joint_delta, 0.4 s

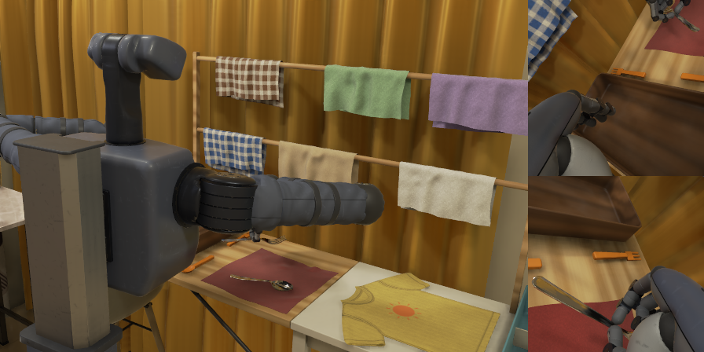R joints 80 36 -95 107 56 -52 41, 531 -43 73, 0 0 -100, 77 64 0, 0, tips 18 36 106, 19 53 107, 7 44 64, -10 42 58, -21 41 52. L joints 117 77 -120 119 95 -48 -3, 473 282 172, 0 0 -100, -75 66 0, 96, tips 15 12 123, 21 -106 124, 4 -106 125, -13 -107 122, -28 -104 102. Torso joints 662. Base. Camera -715 -689 680, 86 43 -28, 46 -89 4

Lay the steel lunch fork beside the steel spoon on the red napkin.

R474533501600377390718500t500503498i500497498m500500500r500500500l500500500 L500500500500499500501500 B500500500
